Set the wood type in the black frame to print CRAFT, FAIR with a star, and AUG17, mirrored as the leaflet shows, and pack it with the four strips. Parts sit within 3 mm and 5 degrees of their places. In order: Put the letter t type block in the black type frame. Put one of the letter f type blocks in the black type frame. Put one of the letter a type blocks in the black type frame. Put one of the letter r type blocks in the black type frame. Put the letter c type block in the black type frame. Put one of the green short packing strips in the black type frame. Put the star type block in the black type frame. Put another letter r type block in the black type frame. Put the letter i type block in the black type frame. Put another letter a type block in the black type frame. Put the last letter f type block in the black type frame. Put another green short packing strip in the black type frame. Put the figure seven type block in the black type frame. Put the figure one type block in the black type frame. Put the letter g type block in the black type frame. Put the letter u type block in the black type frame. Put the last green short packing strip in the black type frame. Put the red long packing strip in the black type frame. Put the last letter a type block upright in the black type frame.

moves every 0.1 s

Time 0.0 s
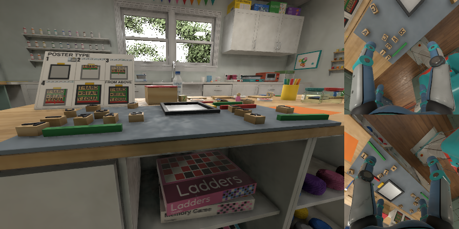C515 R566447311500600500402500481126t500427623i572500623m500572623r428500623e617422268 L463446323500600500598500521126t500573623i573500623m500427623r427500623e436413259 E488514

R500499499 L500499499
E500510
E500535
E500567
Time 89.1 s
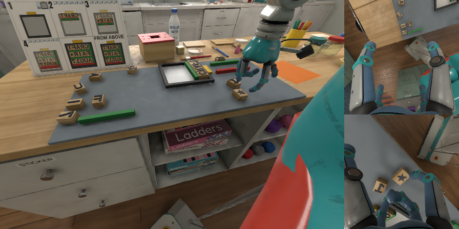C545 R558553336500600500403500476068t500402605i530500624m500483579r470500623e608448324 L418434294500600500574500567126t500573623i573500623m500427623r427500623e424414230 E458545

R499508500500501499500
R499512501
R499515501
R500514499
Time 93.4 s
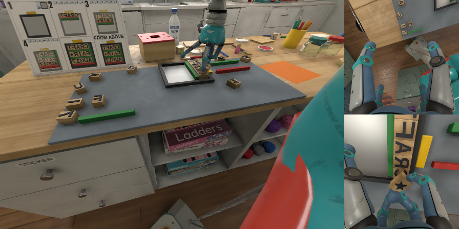C545 R533551369497600493593500462068t500402605i522500624m500483579r473500626e585454343 L420433295500600500574500568126t500573623i573500623m500427623r427500623e426413231 E458545

R485499517499457501500
R485499517499457501500
R485499518500457500500e475507507
R486499518500457500500
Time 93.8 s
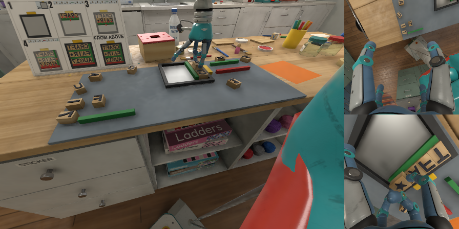C545 R526551377502600491596500527068t500402605i522500624m500483579r473500626e575458346 L420433295500600500574500568126t500573623i573500623m500427623r427500623e426413231 E458545

R485498517499457499500
R485498516499457499500
R485498517500457499500
R486499517500457499500
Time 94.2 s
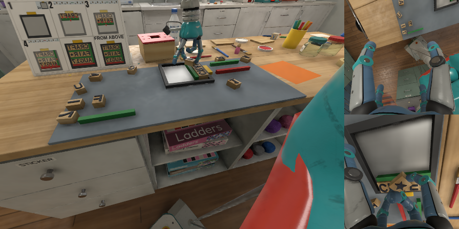C545 R519552383509599493561500579068t500402605i522500624m500483579r473500626e563464346 L418434294500600500574500567126t500573623i573500623m500427623r427500623e424414230 E458545

R485499517500457499500
R486499516500458499500
R487498515500461499500
R488499514501466500500
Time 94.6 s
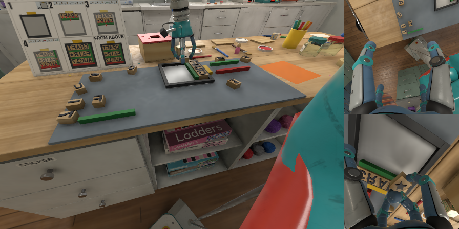C545 R513552390513599500502500600068t500402605i522500624m500483579r473500626e554468346 L418434294500600500574500567126t500573623i573500623m500427623r427500623e424414230 E458545

R492499509501476500500
R497499504500487499500
hold
R500499499500499500500
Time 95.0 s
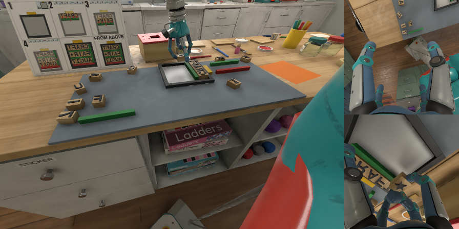C545 R510552393514599503478500598068t500402605i522500624m500483579r473500626e551470346 L418434294500600500574500567126t500573623i573500623m500427623r427500623e424414230 E458545

R500499499
hold
hold
R499499499501500499500
R498500499502499497500
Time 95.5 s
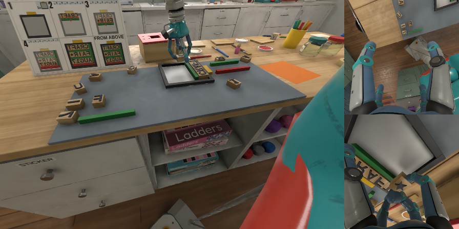C545 R510552393515599504478499598068t500402605i521500624m500483579r473500626e550470346 L418434294500600500574500567126t500573623i573500623m500427623r427500623e424414230 E458545

R497503499502499497500
R499506500502499498500
R501510500
R501512499
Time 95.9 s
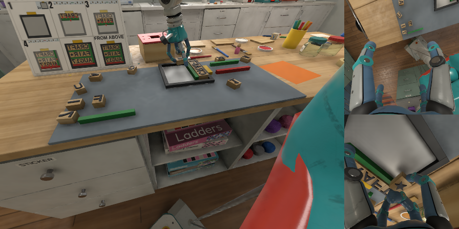C545 R509556393518598506477498597068t500402605i521500624m500483579r473500626e548472346 L418434294500600500574500567126t500573623i573500623m500427623r427500623e424414230 E458545

R502510500
R502505501
R502502500
hold
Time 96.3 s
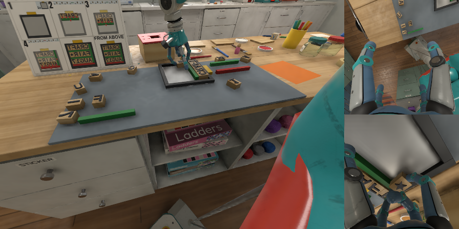C545 R510559394518598506477498597068t500402605i521500624m500483579r473500626e547474345 L418434294500600500574500567126t500573623i573500623m500427623r427500623e424414230 E458545

R500499501
hold
hold
hold
Ri511500500r491500500
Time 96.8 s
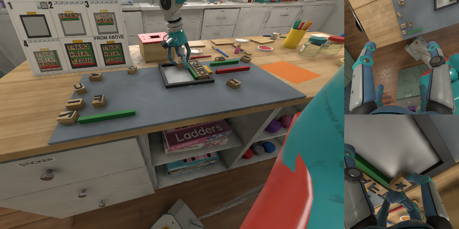C545 R510559394518598506477498597068t500402605i521500624m500483579r473500626e547475345 L418434294500600500574500567126t500573623i573500623m500427623r427500623e424414230 E458545

Rr487500500
Ri511500499r486500500
Ri507500500r493500499
Ri501500500r500500498
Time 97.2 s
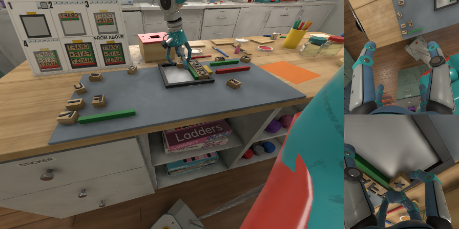C545 R510559394518598506477498597068t500402605i532500623m500483579r463500626e547475345 L418434294500600500574500567126t500573623i573500623m500427623r427500623e424414230 E458545

Ri498500501r504500498
Ri497500500r506500498
Rr503500499
Rr500500499
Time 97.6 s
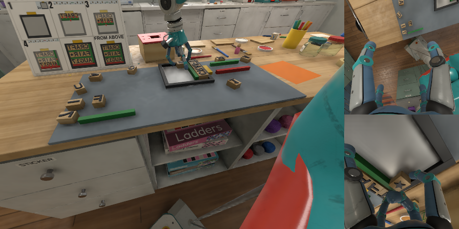C545 R510559394518598506477498597068t500402605i530500623m500483579r467500623e547475345 L418434294500600500574500567126t500573623i573500623m500427623r427500623e424414230 E458545

hold
hold
R501494500r499500500
R501489499
R502485493e508485502
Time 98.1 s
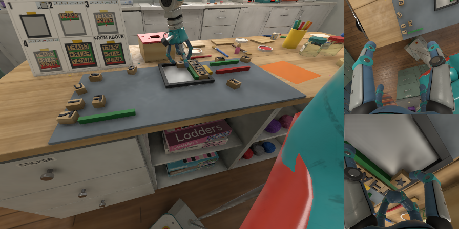C545 R510557394518598506477498597068t500402605i530500623m500483579r466500623e548473345 L418434294500600500574500567126t500573623i573500623m500427623r427500623e424414230 E458545

R503483486e512480503
R506487476
R508493470
R506496476
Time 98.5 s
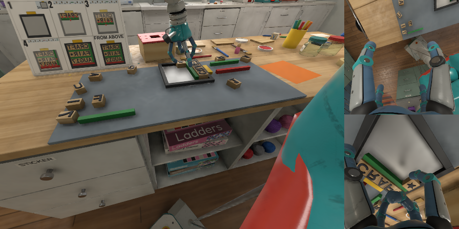C545 R513551385517598507476498597068t500402605i530500623m500483579r466500623e556464348 L420433295500600500574500568126t500573623i573500623m500427623r427500623e426413231 E458545

R503498485
R501499493
R501499498
hold
hold
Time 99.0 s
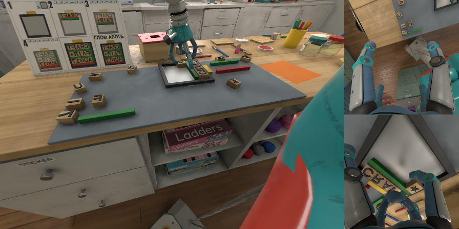C545 R513551383517598506476498597068t500402605i530500623m500483579r466500623e559462348 L420433295500600500574500568126t500573623i573500623m500427623r427500623e426413231 E458545

B500500501
B500500508
B500500522
R499498499 B499500539
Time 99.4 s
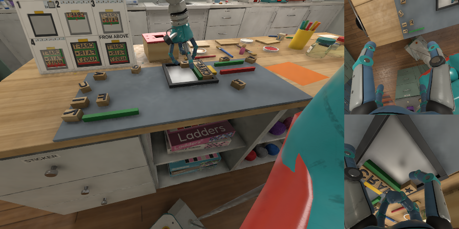C545 R511552383517598507474498597068t500402605i530500623m500483579r466500623e559462348 L419433293500600499573500569126t500573623i573500623m500427623r427500623e426413231 E458545

L500498497 B499501552
L499499498 B500503560
R499499500 B500505566
B499507569
